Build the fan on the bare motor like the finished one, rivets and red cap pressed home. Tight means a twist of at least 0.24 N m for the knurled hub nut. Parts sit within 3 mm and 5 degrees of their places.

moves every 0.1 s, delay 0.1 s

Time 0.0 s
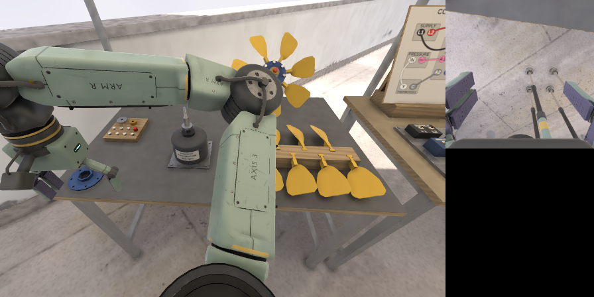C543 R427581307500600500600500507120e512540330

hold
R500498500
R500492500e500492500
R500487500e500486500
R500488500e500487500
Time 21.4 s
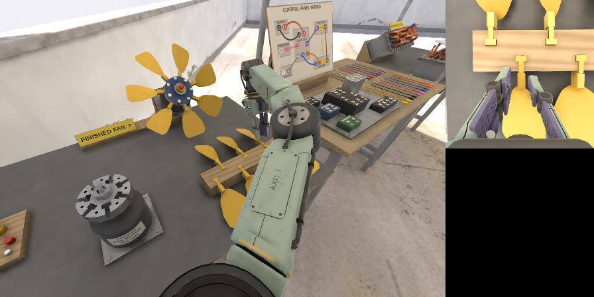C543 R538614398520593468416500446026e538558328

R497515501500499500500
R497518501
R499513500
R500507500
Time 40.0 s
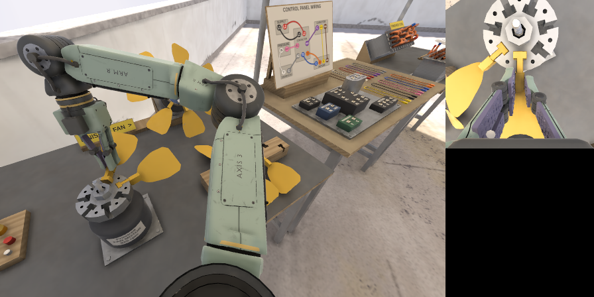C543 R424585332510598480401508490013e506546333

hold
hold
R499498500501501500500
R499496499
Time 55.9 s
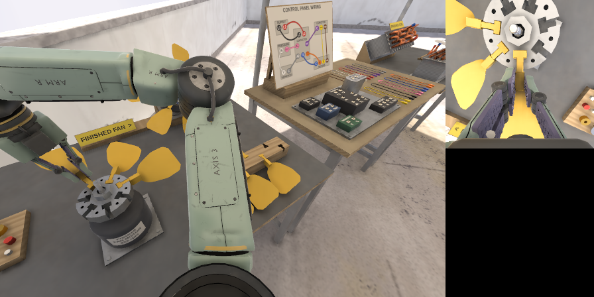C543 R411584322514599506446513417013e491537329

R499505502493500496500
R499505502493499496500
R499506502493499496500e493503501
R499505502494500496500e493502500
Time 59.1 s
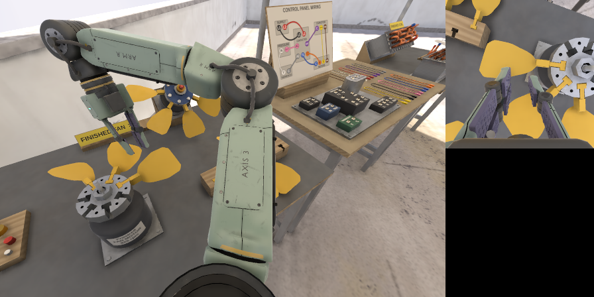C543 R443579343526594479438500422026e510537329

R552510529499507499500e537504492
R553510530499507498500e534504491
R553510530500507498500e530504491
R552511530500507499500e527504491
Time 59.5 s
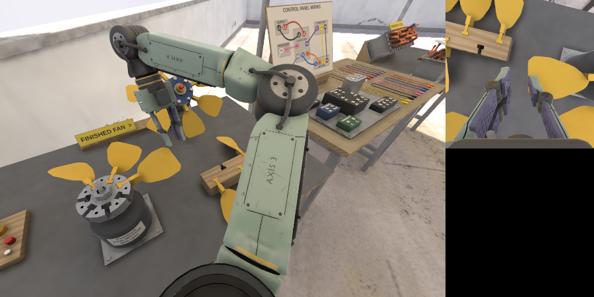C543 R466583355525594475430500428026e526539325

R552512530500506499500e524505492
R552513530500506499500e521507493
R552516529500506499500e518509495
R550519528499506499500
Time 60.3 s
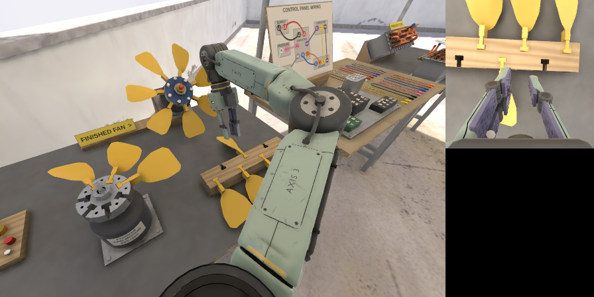C543 R509600379521593469418499443026e542546321

R518538511
R507531505500501500500
R500516501
hold
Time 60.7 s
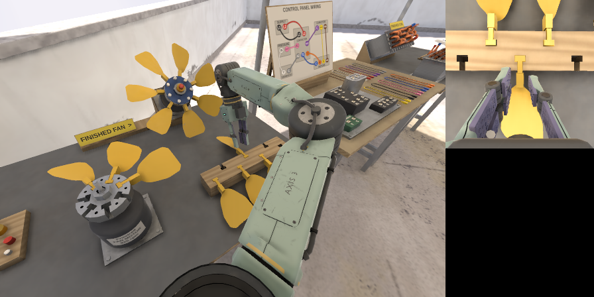C543 R516614383520592467416499446026e544553322

R499500500
hold
R500501500
R500508500501500500500
R500515500
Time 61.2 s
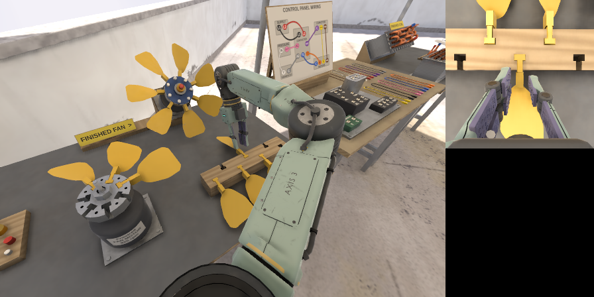C543 R516614383520593468416500445026e544554323

R500517500501499499500
R500514500
R499507499500500500500
hold
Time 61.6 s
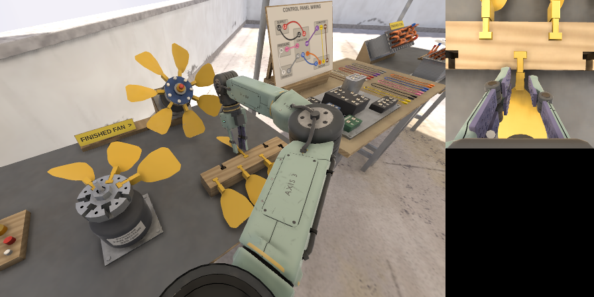C543 R516621383522593469417501445026e545556323

hold
R500500500500500500481
hold
hold
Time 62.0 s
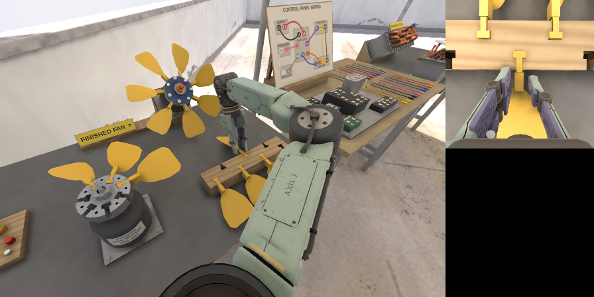C543 R515621383521593469417501445025e545556323

hold
R500500500
hold
hold
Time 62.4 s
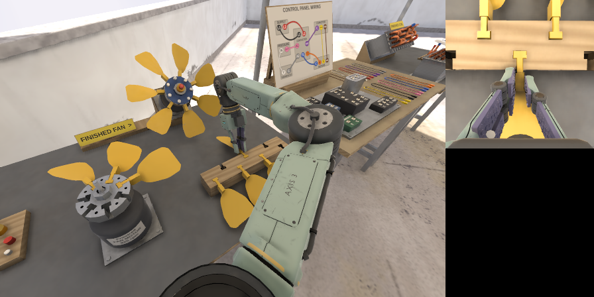C543 R515621383521593469417501445013e545556323

hold
hold
hold
R500489500
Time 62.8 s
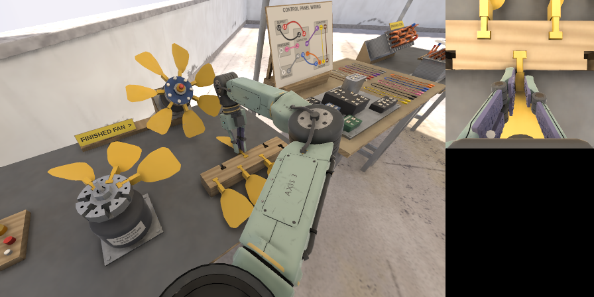C543 R515621383521593469417501445013e545556323

R499477500
R493463495501498500500
R485456489501495500500
R474454481502492500500
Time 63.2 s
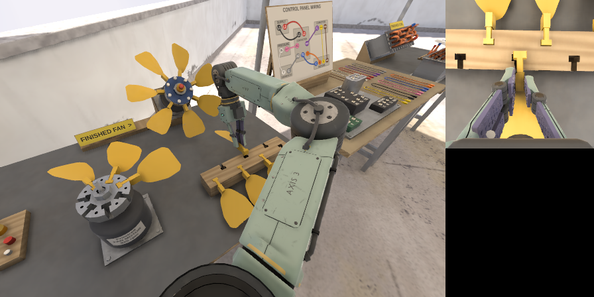C543 R513610382522593471418501443013e544552322

R465458474502489501500
R459463470502487501500
R457467468502486501500
R454471467502485502500
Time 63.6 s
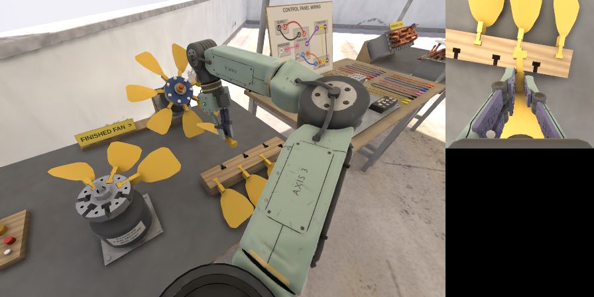C543 R498593371526594478429503430013e543540317

R454474467503484502500
R454475466503483502500
R454477466502483503500
R453478466502483503500e484492504
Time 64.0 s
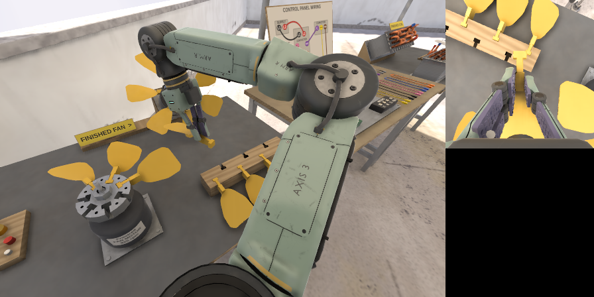C543 R479581357528596490447506415013e539532315

R453478467503483503500e482501511
R454478467502483503500e479499511
R454479467502482504500
R454479466502482504500
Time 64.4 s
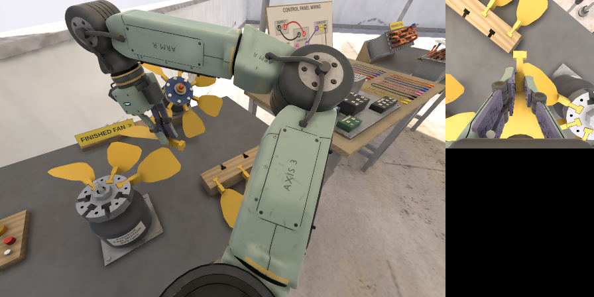C543 R459572342525597500471508405013e531530318

R453478466502483504500
R452480466502483504500e464491505
R451482466502483504500e461497508
R450487464501484504500e457499508
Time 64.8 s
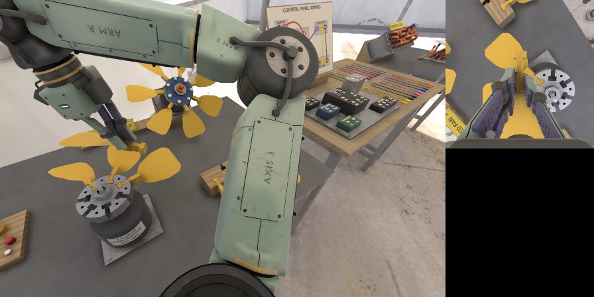C543 R439563327518598510496511401013e518525320

R451494464501485504500e456501506
R452506465501485504500e453513512
R455519468501486503500e455520514
R465536475500488503500
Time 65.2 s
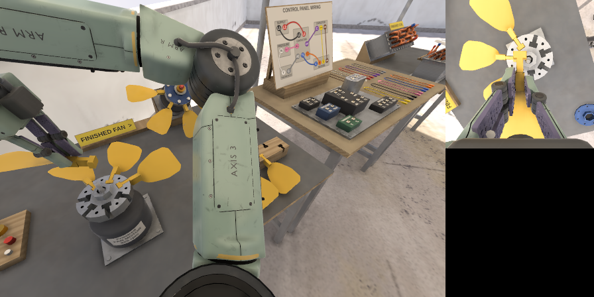C543 R418563312511598515518513402013e498527323

R477546483500490503500
R490540493500494503500
R497530498499497502500
R501514500499499501500
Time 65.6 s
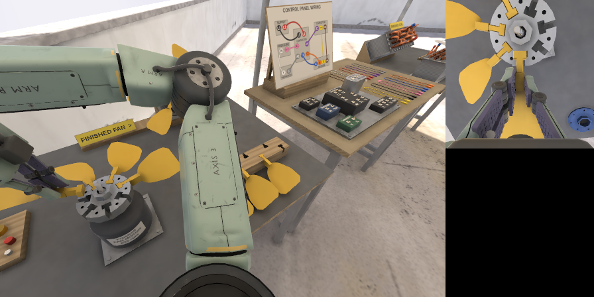C543 R410579306506598516529514405013e489535328

R501504500
hold
hold
R500500501
R500502501
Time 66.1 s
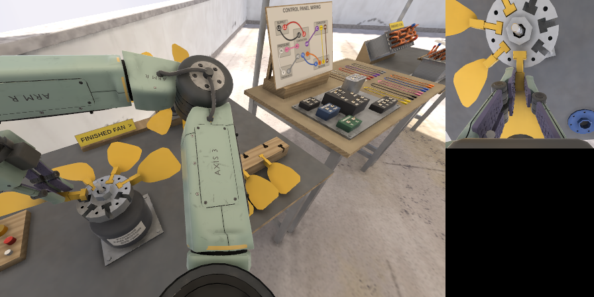C543 R410582306505599516530514405013e489536329

R500505501500501499500
R500505500
R500503500
R501501499
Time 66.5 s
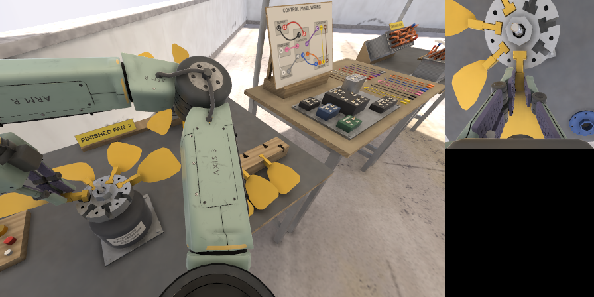C543 R410583306506599516529513405013e489537329

R503501499
hold
R500501500500500498500
R499503500499500495500
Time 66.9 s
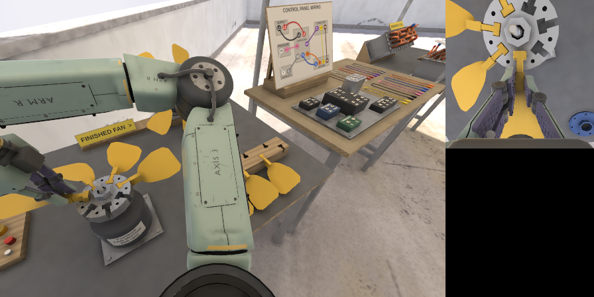C543 R410584306506599516529513405013e490537329

R498504500499499493500
R497504501499499493500
R497505501499500493500
R498505501498500493500
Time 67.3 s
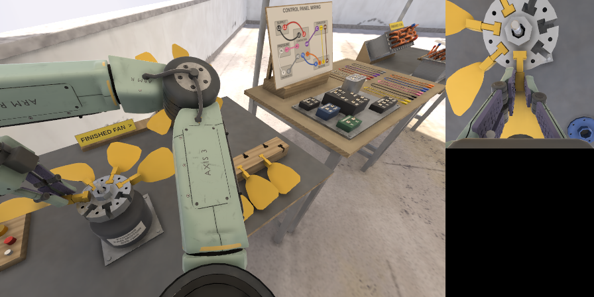C543 R409585306516598514531509405013e484537328

R498505500498499493500
R498505500499499493500
R498505500499500494500
R498505500499500495500
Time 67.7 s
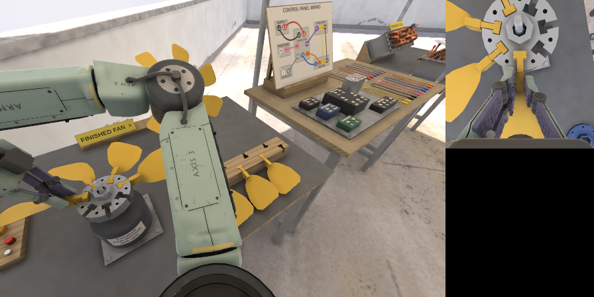C543 R408587306527596513533503406013e478538327

R499506500499499496500
R499506499500499496500
R499505499500499498500
R500505500
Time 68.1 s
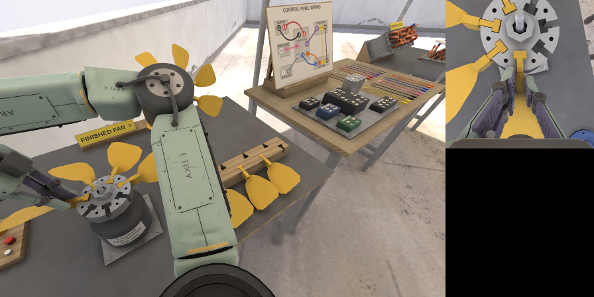C543 R408590306533594512533500406013e474539327

R500506500
hold
hold
hold
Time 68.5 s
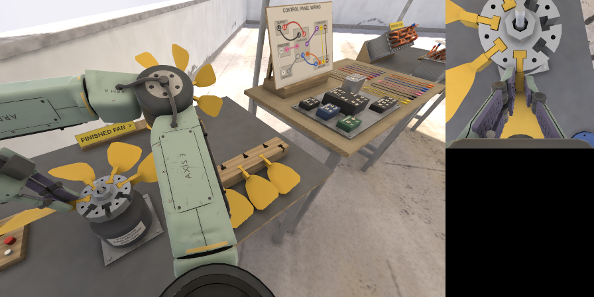C543 R408592306533594512534500406013e473540327

R500500500500500500510
hold
hold
hold
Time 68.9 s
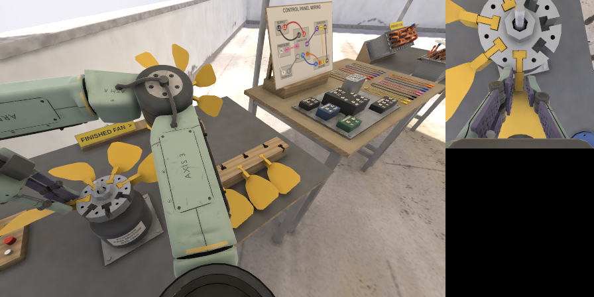C543 R408591306533594512534500406019e473540327

hold
hold
R501487500500500500503
R503473501500498500500
R511460504500492500500
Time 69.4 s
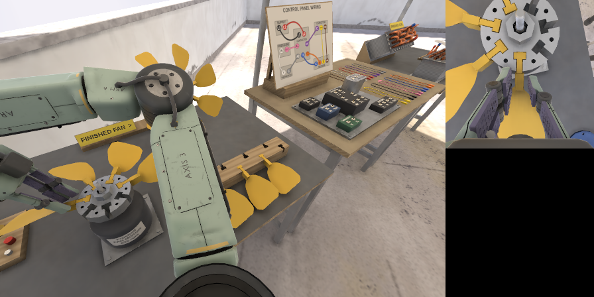C543 R408588306532594512534500406026e474539327

R522458508500486500500e526473491
R536467512500482500500e542473493
R546480515500479499500e552484498
R550493517500477499500e556499504
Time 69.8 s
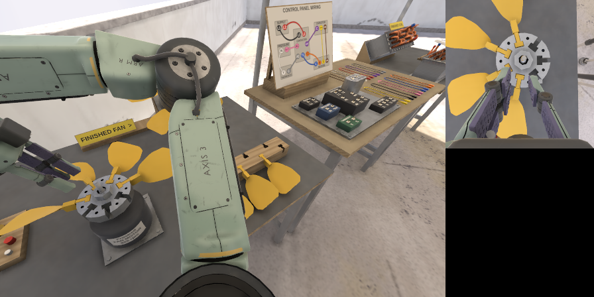C543 R419573310529594519554501416026e484529324

R550501518500476499500e558510506
R549507517500475499500e558518506
R549511517500474499500e561522503
R549514517500474499500e567517493
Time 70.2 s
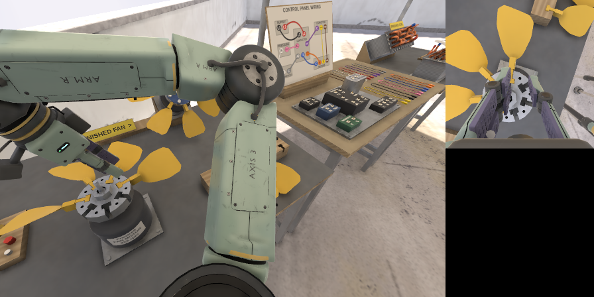C543 R440573317520594529580501440026e509532326

R548515517500473499500e572513481
R548516516500473499500e573516474
R547518515501473499500e573519466
R545519515501473500500e568526461
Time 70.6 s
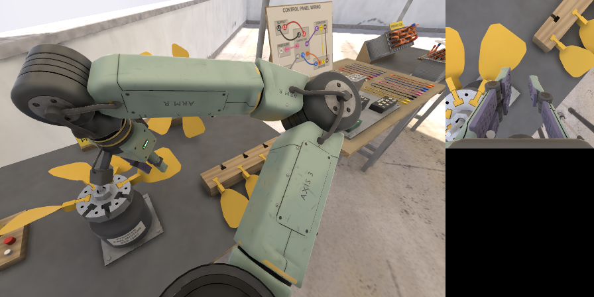C543 R461580324508593535597500476026e539540319

R545520515500473500500e565534456
R545523515500474500500e560538450
R544526515500475500500e552543448
R542529514501476499500e541554454
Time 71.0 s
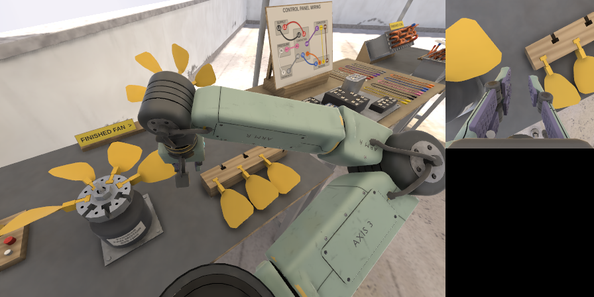C543 R480589331494593536599501514026e568553301

R540533513501477499500e532563458
R534538511501479500500
R527542508500481500500
R516537505500487499500
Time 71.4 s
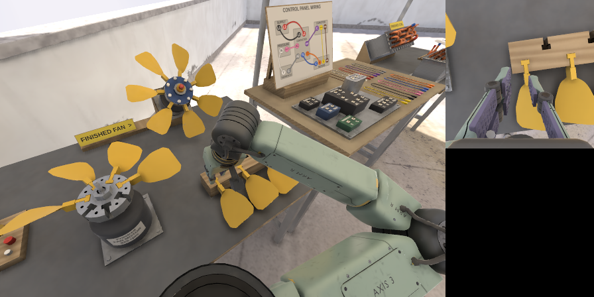C543 R496604336482592534589501545026e582579281

R507529502500493499500
R501515500
hold
R500500500
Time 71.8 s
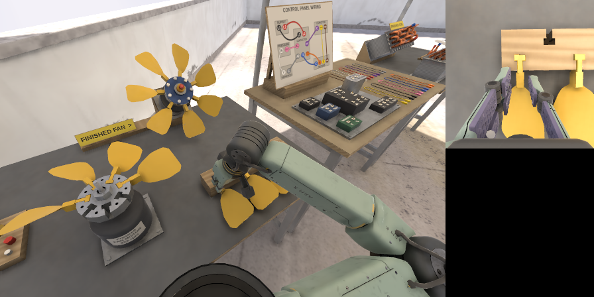C543 R499614337479593532585501553026e584591274

hold
R500501500
R501508500501499500500
R501516500501498499500
R501517500
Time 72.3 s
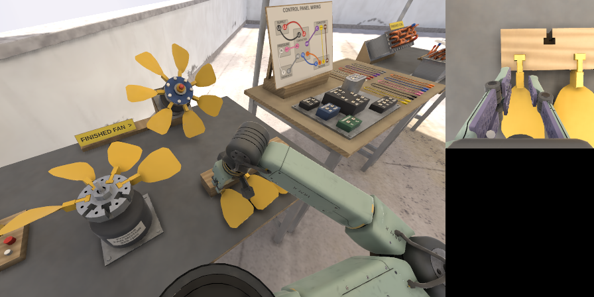C543 R499615337480593532584500554026e584592273

R500513500500499500500
R500507499
hold
hold
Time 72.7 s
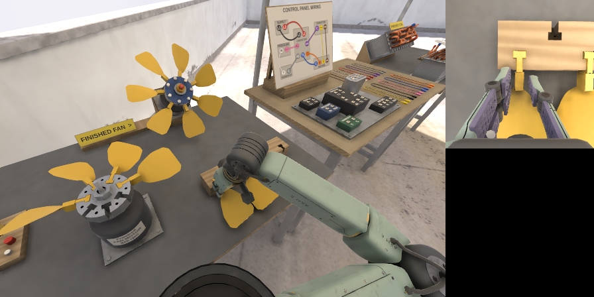C543 R499621337480593532583499555026e584595271

R500500500500500500481
hold
hold
hold
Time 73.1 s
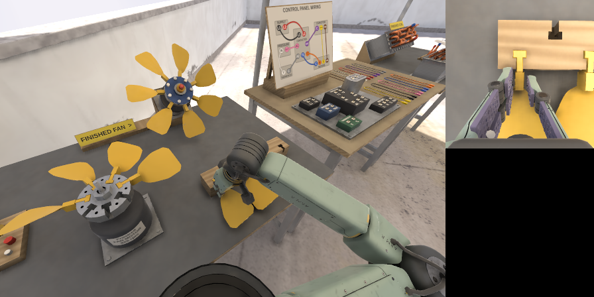C543 R499621336480593532583499555016e584595271

hold
hold
hold
hold
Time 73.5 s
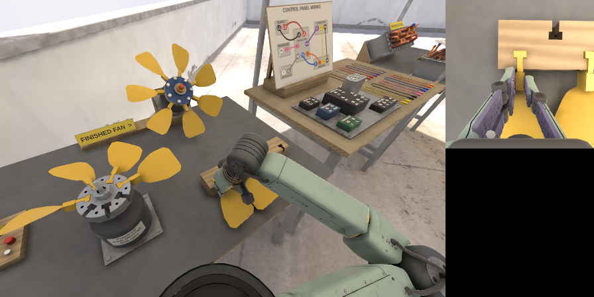C543 R499621336479593532583499555013e584595271

hold
hold
R500490501
R499478500500501500500
R494465497500503500500
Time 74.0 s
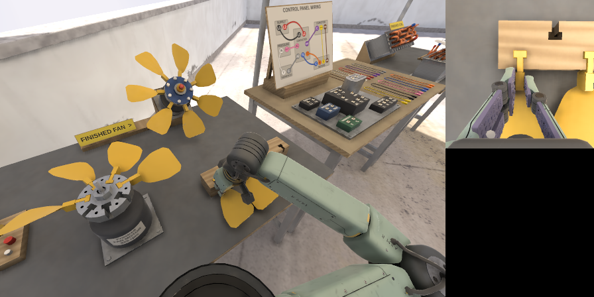C543 R499620336479593532583500555013e584594272

R486455493499505500500
R476454487497508499500
R466455483496511500500
R460459479495514500500
